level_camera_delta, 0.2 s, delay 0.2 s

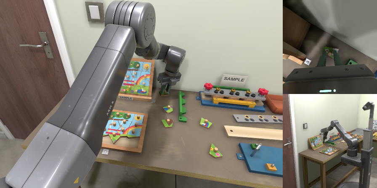R 142 504 713, -9 98 19, 90 0 43, 23. Base. Camera 1331, 1 60 80, 100 -2 0

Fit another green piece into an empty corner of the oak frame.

R499500500500500500477 B500500500
